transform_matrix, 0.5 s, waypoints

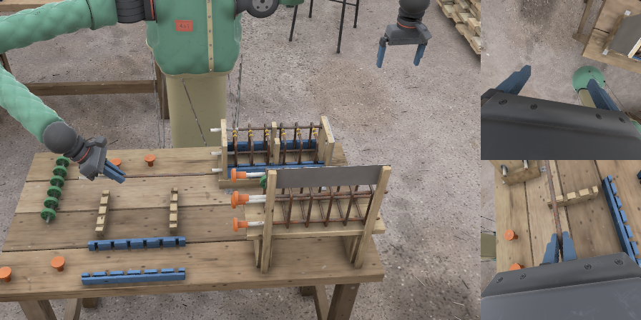R 755 -266 117, 4 66 -75, 100 -6 0, 9. L 556 605 330, 0 0 -100, 0 -100 0, 110. Base. Camera 1837 -66 1154, -73 10 -68, 13 99 2
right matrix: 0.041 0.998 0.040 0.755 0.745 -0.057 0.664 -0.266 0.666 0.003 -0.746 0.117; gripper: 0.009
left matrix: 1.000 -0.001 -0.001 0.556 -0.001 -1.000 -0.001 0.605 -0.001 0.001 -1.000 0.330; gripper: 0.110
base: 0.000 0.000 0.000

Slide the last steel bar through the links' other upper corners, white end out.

right matrix: 0.041 0.999 0.035 0.684 0.740 -0.054 0.670 -0.236 0.671 -0.002 -0.741 0.151; gripper: 0.000
left matrix: 1.000 -0.001 -0.002 0.555 -0.001 -1.000 -0.001 0.605 -0.002 0.001 -1.000 0.330
